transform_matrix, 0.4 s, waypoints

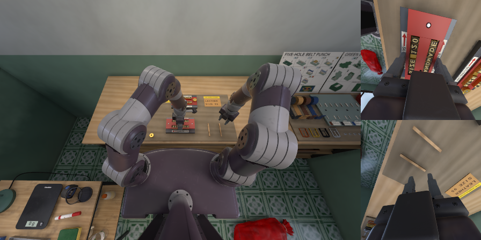R 371 -282 98, 0 0 -100, 70 71 0, 35. L 371 1 59, 0 -1 -100, 100 -1 0, 76. Base. Head 0 62. Camera 7 -1 793, 47 0 -88, 0 -100 0
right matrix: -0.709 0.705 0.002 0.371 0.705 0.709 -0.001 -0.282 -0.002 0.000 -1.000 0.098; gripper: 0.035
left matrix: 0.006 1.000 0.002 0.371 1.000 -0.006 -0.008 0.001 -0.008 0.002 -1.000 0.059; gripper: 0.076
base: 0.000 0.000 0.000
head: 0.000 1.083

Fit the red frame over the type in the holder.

right matrix: -0.709 0.705 0.002 0.371 0.705 0.709 -0.001 -0.282 -0.002 0.001 -1.000 0.098
left matrix: 0.006 1.000 0.003 0.372 1.000 -0.006 -0.008 0.001 -0.008 0.003 -1.000 0.056; gripper: 0.067
head: 0.001 1.080
